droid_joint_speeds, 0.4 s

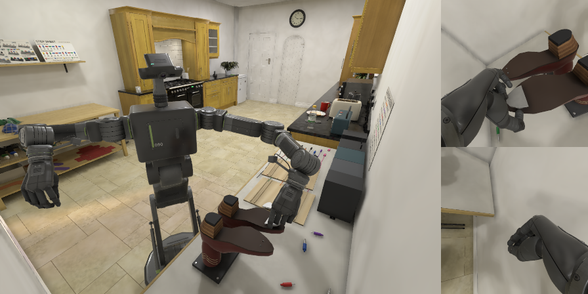R joints 99 108 -81 137 -97 71 -150, 296 -397 327, 0 0 -100, 100 1 0, 0, tips 15 41 124, 21 51 126, 4 50 125, -12 51 122, -27 53 110. L joints 82 50 -78 68 113 -69 -38, 553 278 249, -14 -10 -99, -59 81 0, 35, tips 15 -12 111, 15 -82 112, 6 -43 70, -10 -41 61, -22 -40 55. Torso joints 394. Base. Camera 971 -72 778, -84 31 -44, 35 94 0

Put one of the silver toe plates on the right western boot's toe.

[0.00, 0.00, 0.00, 0.00, 0.00, 0.00, 0.00, 1.00, 0.000, 0.000, 0.000, 0.000, 0.000, 0.000, 0.000, 0.000, 0.000, 0.000, 0.000, 0.000, 0.000, 0.000, 0.000, 0.09, 0.03, 0.03, 0.09, -0.06, -0.04, 0.06, 0.63, 0.000, 0.000, 0.000, 0.001, 0.000, 0.002, 0.000, -0.003, 0.003, 0.000, 0.004, 0.008, 0.002, 0.000, 0.011, 0.000, 0.000, 0.000, 0.000]
